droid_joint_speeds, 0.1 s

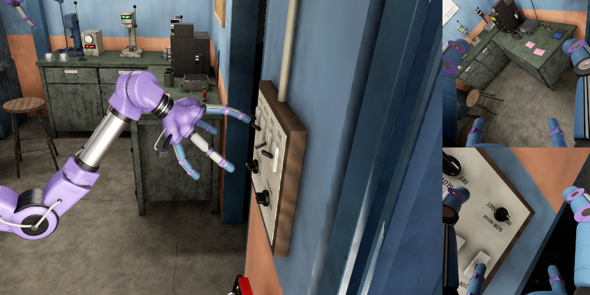R joints 55 5 86 29 -111 -45, 839 -346 1251, 75 -20 -63, 26 97 0, 195, tips 0 -110 179, 110 0 179, 0 109 179, -105 0 181. L joints 38 112 106 -141 103 -61, 466 696 1533, 60 62 -50, 77 -61 17, 195, tips 0 110 179, 110 0 179, 0 -110 179, -110 0 179. Camera 451 -1094 1677, 41 79 -45, 89 -45 3

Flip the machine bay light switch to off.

[0.03, -0.01, -0.02, 0.00, -0.02, 0.01, 0.00, 0.000, 0.000, 0.000, 0.000, 0.000, 0.000, 0.000, 0.000, 0.000, -0.018, -0.001, -0.004, 0.00, 0.00, 0.00, 0.01, -0.01, 0.01, 0.00, 0.000, 0.000, 0.000, 0.000, 0.000, 0.000, 0.000, 0.000, 0.000, 0.000, 0.000, 0.000]
